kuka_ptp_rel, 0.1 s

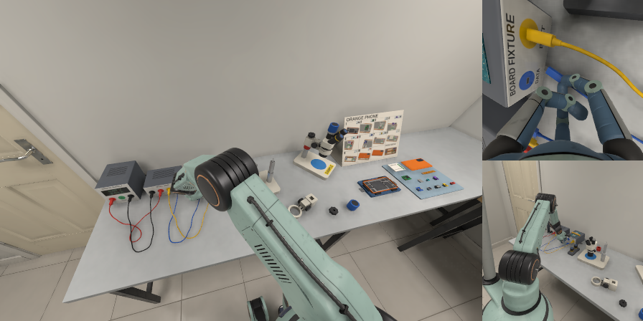R joints -33 53 79 -48 33 -92, 570 297 779, 40 -13 -91, -86 27 -42, 10, tips 0 27 98, 6 2 145, -5 3 145. Torso joints 247. Base. Camera 54 192 1498, 70 -16 -70, -22 -98 0

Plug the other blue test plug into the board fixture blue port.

PTP_REL {A1 -0.14, A2 -2.21, A3 2.02, A4 0.29, A5 -0.52, A6 -1.81}
GRIP(8.5)
